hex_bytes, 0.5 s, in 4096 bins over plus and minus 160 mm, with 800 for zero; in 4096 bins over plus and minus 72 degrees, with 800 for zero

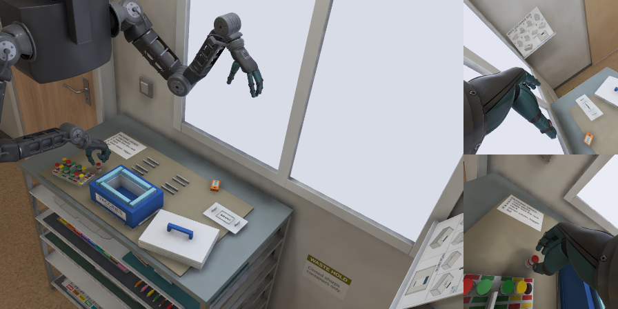R -446 1195 1452, 0 100 1, 72 0 69, 28, tips 15 25 124, 24 69 125, 6 68 126, -10 40 66. L 115 745 1380, 0 100 0, -77 0 63, 96, tips 15 12 123, 21 -106 124, 4 -106 125, -13 -107 122. Base. Camera 1270, 6 60 79, 99 -11 0

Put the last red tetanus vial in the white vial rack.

8038048BA800800800FFF80185B8007FF79D8018067887F9800800800800800800800800800000800800800800800800800800800800800800800800800
